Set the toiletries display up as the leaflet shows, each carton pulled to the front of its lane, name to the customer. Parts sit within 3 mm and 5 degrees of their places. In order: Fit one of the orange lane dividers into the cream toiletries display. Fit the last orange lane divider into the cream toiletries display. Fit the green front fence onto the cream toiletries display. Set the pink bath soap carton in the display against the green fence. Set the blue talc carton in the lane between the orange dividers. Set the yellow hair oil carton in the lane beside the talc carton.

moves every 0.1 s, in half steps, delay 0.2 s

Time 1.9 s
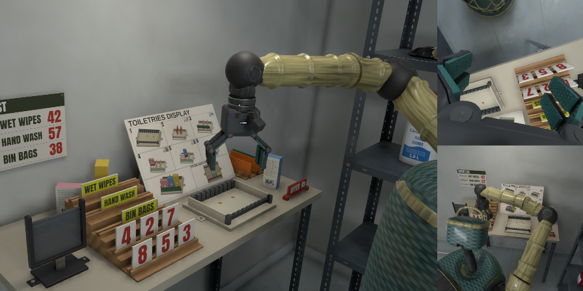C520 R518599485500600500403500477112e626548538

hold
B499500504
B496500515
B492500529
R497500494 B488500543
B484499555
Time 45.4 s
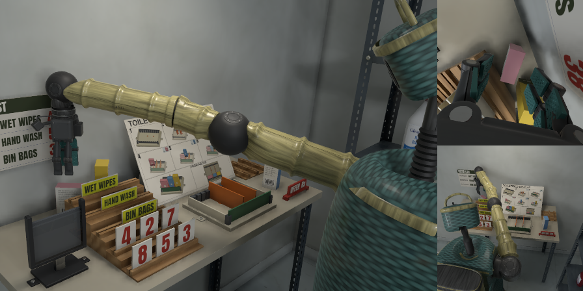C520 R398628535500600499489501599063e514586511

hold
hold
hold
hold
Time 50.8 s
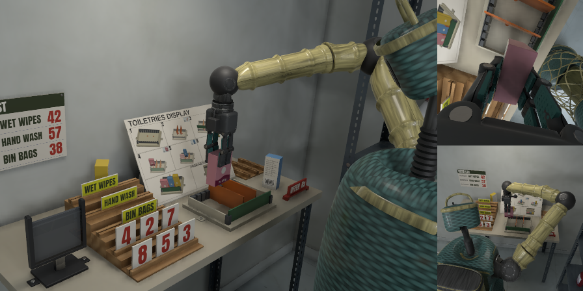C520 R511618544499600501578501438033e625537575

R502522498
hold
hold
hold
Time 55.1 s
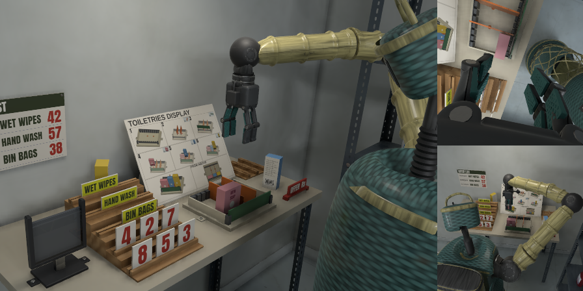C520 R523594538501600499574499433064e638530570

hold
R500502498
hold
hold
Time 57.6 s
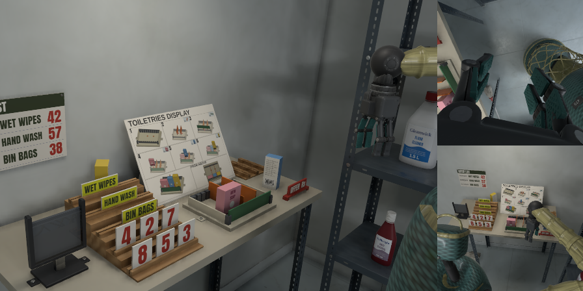C520 R613593523500600498534498406064e730528498

R478512533500486500500
R466520557500472500500
R454526577500458500500
R446532590502444500500e440540563
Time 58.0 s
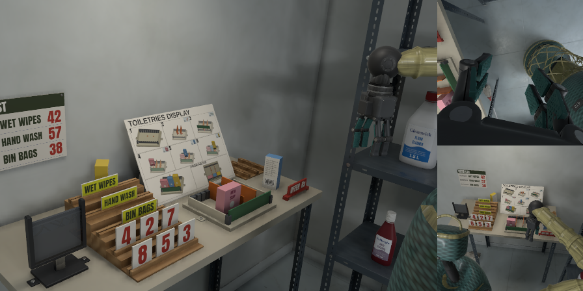C520 R611594526500600498539498408067e728529500

R443534597502432502500
R443534599502424502500
R441534599502418502500
R441534599502412502500
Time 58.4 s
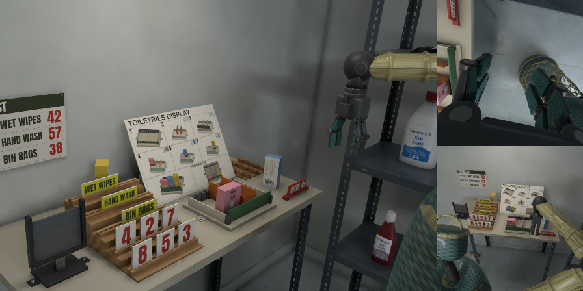C520 R600600545501600498571498430066e716537513

R441534599502410502500
R443534597502412502500e430560548
R443532595502414502500e427560544
R443534597502414502500
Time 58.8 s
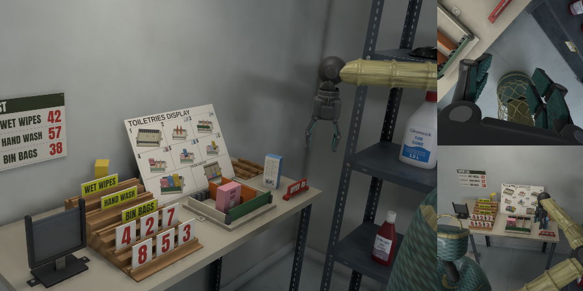C520 R588607566501600499599499487066e700548525

R443534599502416502500
R441534599502420502500
R441532597502426502500
R442532593502436502500
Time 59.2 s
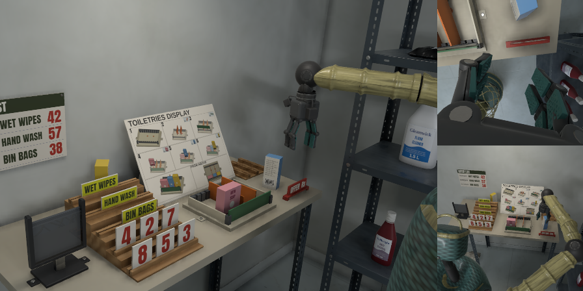C520 R576614587501600499588500548066e683561533

R448528588504448501500
R459522568504464501500
R472514546504478501500
R485506522504488501500
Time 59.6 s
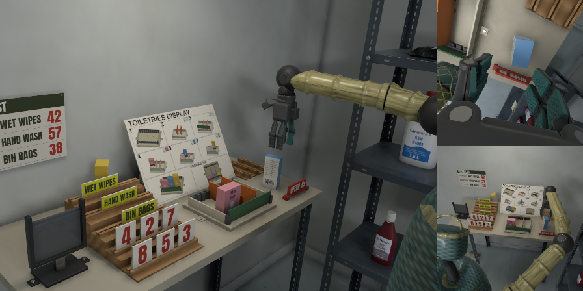C520 R564621607501600499556501583067e660572537

R495500507
R500498500502500500500
hold
R500500500
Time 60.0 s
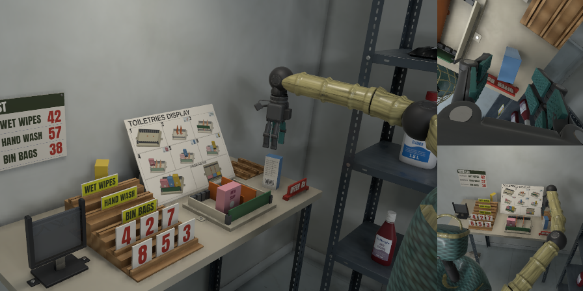C520 R560624613500600500546500589067e652575536

R504512499
R510526497
R509544495
R507554495500502500500
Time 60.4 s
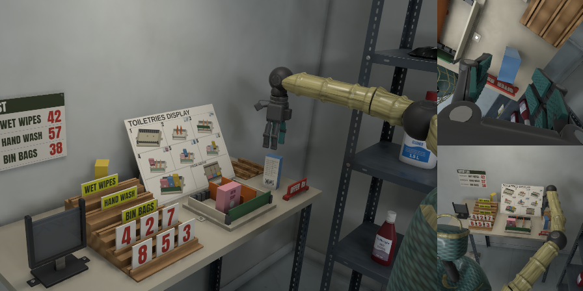C520 R560624613500600500546500589066e652575537

R503554495
R502546498
R500536498
R500524500
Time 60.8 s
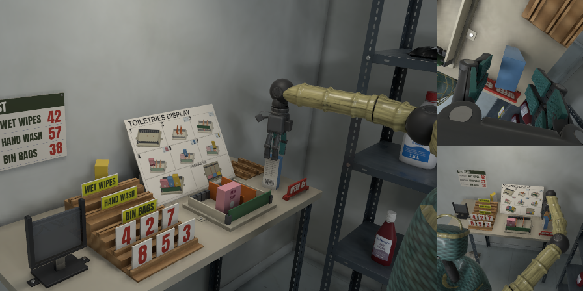C520 R562635613500600500547499588067e657579538

R498512500
hold
hold
hold
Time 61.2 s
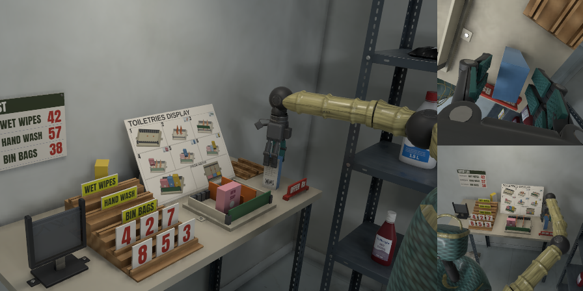C520 R562641613500600500547500588067e657582539

hold
R500500500500500500463
hold
hold
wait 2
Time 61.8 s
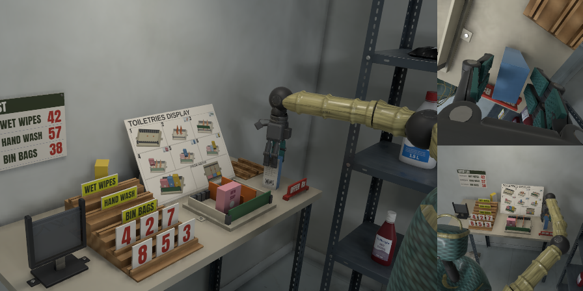C520 R562641613500600500547500588053e657582539

hold
R500498498500500500493
R500484498500500500504
R497468494500502500500
R485448476500514500500
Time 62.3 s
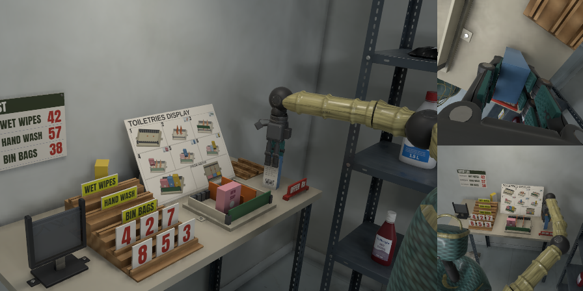C520 R562641612500600500547500588035e657582539

R471436454500530500500
R461436437500554500500e489426477
R456444429500576500500e484414470
R456454427500586500500e484430472
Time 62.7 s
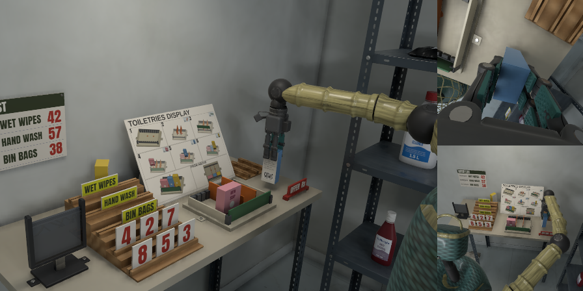C520 R559632607500600500557500582035e657576538

R458464429500590500500
R458468433498590500500
R458466433498590500500
R456466429500592500500
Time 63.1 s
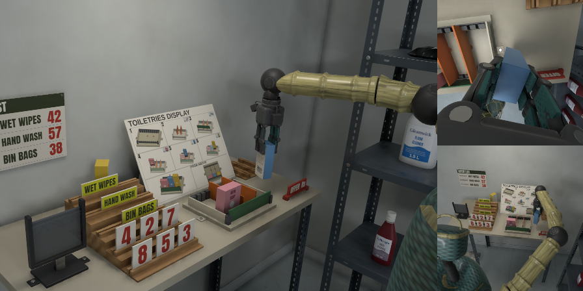C520 R549622592500600501594499535035e654561532

R451468422500592500500
R450470418500590500500
R451484422500572500500
R456502429500548500500
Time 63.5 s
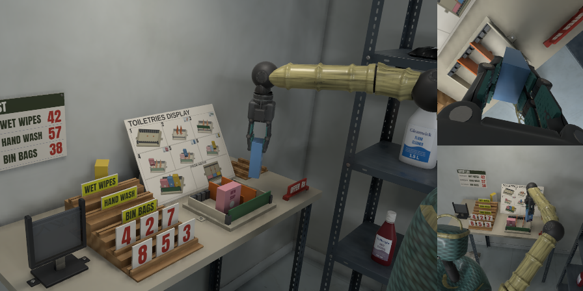C520 R541616579500600500597500476035e649550526

R471524454500526500500
R487536482
R497528496
R500510500
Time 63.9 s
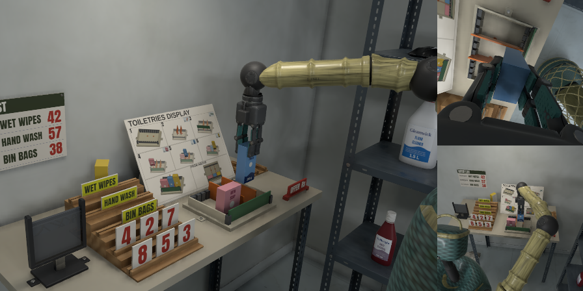C520 R531615562501600501575500434035e643543520

hold
hold
R500514500
R500530498
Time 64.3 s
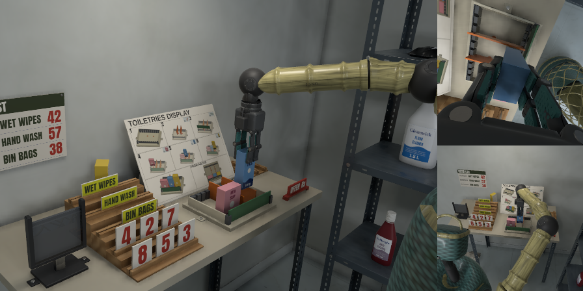C520 R531619561500600500574500433035e643545521

R500540498
R500542498500500502500
R500544498
R500544498
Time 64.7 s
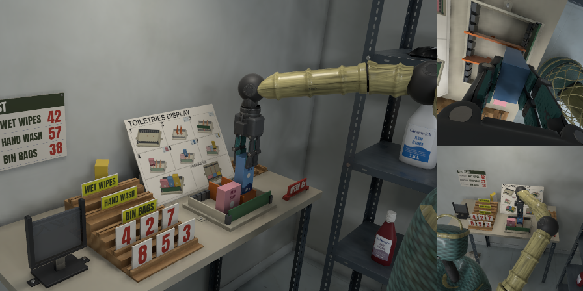C520 R530624561501600500574500433035e642546522

R500536498
R500526498
R502516500
R504510499
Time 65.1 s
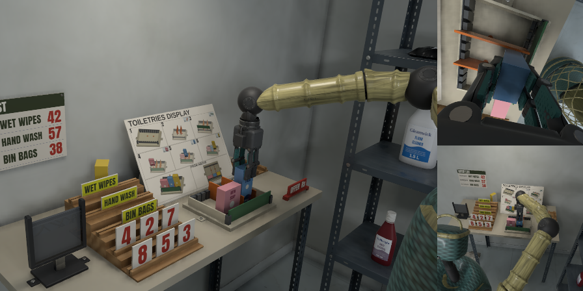C520 R530634561500600500574500433035e642550524

R504506497
R503506495
R501506496
R502506498
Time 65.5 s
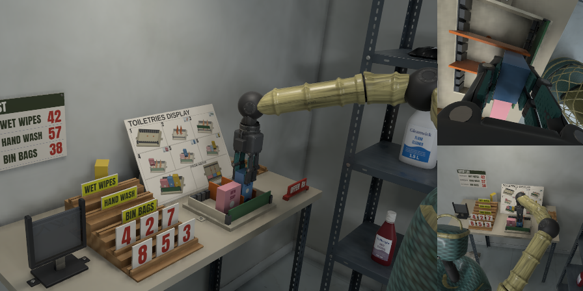C520 R531637561499600500574501433035e643551524

hold
hold
R500498500
hold
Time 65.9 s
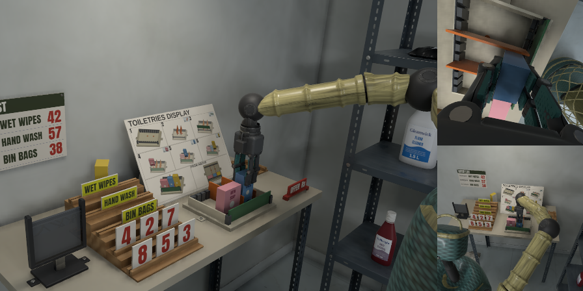C520 R531638560499600500574501433035e643551525

hold
hold
R500500498500500500530
hold
